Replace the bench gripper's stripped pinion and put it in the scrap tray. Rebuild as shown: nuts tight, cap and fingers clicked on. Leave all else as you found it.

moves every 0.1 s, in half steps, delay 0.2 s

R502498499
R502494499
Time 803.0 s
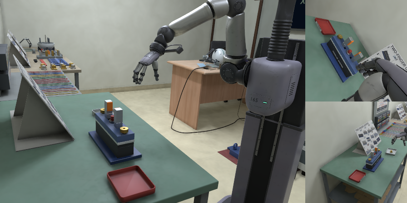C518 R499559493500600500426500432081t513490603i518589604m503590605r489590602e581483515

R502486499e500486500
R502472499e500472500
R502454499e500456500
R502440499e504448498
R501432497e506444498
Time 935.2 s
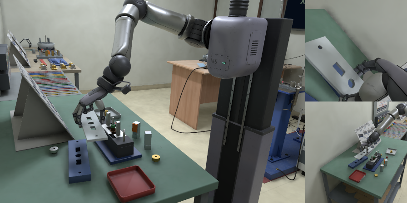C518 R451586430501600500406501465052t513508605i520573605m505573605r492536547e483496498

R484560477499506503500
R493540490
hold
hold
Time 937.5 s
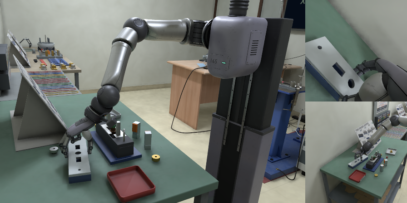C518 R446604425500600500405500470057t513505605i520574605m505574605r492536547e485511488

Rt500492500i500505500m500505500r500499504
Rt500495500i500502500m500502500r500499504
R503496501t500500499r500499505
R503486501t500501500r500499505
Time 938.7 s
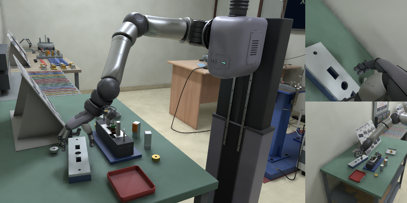C518 R446598425500600500405500470070t513498604i520580606m505580605r492534555e484507489

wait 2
Rt500499500i499501500m499495499
R502498499t500497500i497504500m499477493
Rt500494499i495507499m499464478
Rt500493499i494507498m500466465
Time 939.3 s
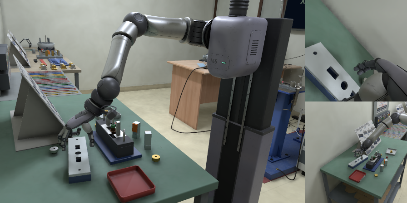C518 R446598425500600500405500470069t513498604i519581606m505577605r492534555e484507489

Rt500494499m500479466
hold
Rm501498492
Rm501500497
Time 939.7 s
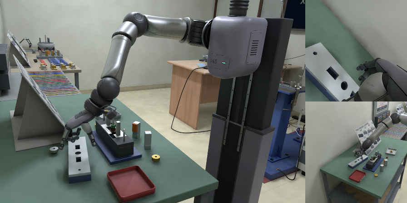C518 R446598425500600500405500470061t513489603i513589604m505537566r492534555e484507489

hold
Rm500500499
R505490502t500506502i500489502
R510468509500498500500t500512502i500483502
R520444522500494500500t500511501i500484501
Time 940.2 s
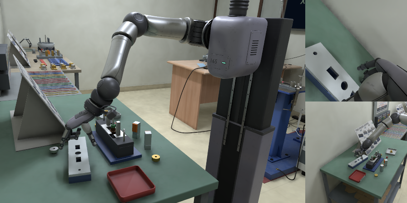C518 R446598425500600500405500470059t513490603i513587604m505537563r492534555e484507489

R539424546500490500500t500511500i500489500
R560418570500486500500t500508499i500489500e489420592
R577424589500482500500t500510500i500490500e492424610
R585434598500480500500t500511500i500495500e498434618
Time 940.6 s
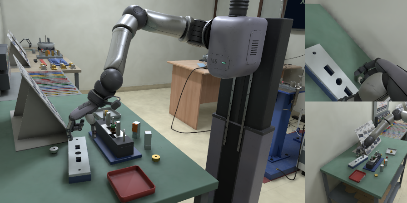C518 R451588430500600500406500466036t513504605i513568606m505537563r492534555e483497497

R585450598500478500500t500510500i500496500e504450616
R580464590502480499500t500501500i500495499e506466606
R568482573502482499500t500499500i500499500
R554494555501488497500t500501500i500498500
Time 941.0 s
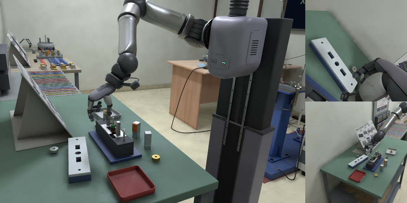C518 R463580446499600499410499456022t513515605i513561605m505537563r492534555e483488515

R536500533t501514498i501489498m500500498r500500499
Rt500505500i499500500m500499500r500500501
R507498506500498500500i499503500m500500501r500500501
R503498501m500500501
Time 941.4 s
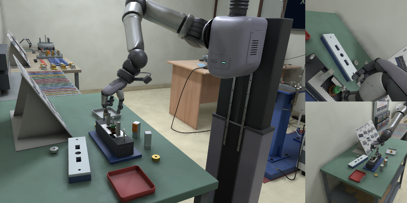C518 R470579453500600500413500451013t513521604i513556605m505536562r492534555e483488523

hold
Rr500500499
R502504499
R502520499
R502536499
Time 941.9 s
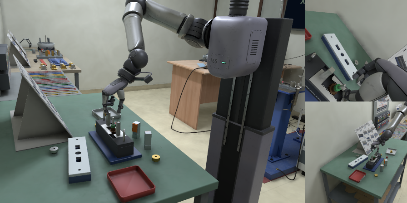C518 R469579453500600500413500450018t513518605i512560605m505537563r492534555e483488524

R502550499
R502554499
R502550499
R502540499
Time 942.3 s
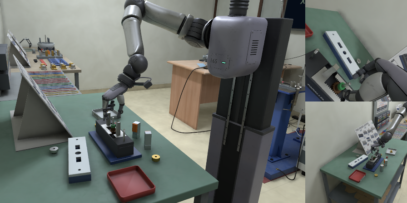C518 R469586453500600500413500450018t513518605i512560605m505537563r492534555e482492521

R502526499
hold
hold
hold
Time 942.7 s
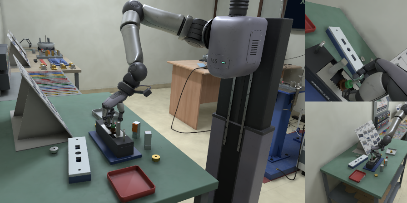C518 R469591453500600500413500450018t513518605i512560605m505537563r492534555e481495519

hold
Rt500506500i500496500
hold
Rt500506500i500496500
Rt500505500i500495500
Rt499505500
